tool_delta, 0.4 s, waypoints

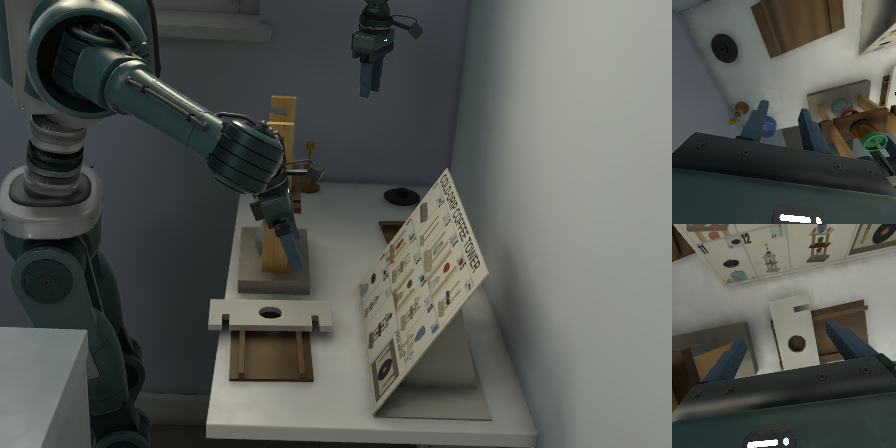R -27 736 1472, 36 93 2, 8 -1 -100, 110. L 107 560 1888, -1 100 0, -43 0 -90, 43. Base. Camera 890, 3 42 91, 100 -6 0

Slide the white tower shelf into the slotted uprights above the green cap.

R437514559501501500500 L500500500
